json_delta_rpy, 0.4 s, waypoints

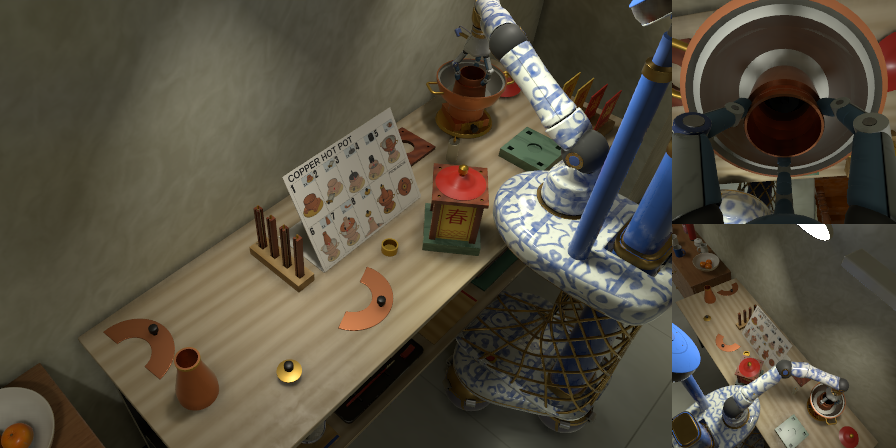R 571 -264 192, 1 0 -100, -61 -79 -1, 80, tips 0 -48 146, 42 24 146, -41 24 146. Base. Camera -322 1289 1339, 48 -49 -73, -71 -70 0

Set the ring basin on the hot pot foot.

{"arm": {"position": {"x": -0.6, "y": 0.1, "z": -5.5}, "rotation": {"roll": 0.0, "pitch": -0.1, "yaw": 0.0}, "grip": 0.46, "thumb": {"thumb_x": 0.0, "thumb_y": 14.9, "thumb_z": -2.0}, "index": {"index_x": -19.9, "index_y": -11.1, "index_z": -3.0}, "middle": {"middle_x": 19.1, "middle_y": -12.0, "middle_z": -4.0}}, "base": {"forward": -0.1, "left": 0.1, "turn_left": 0.0}}
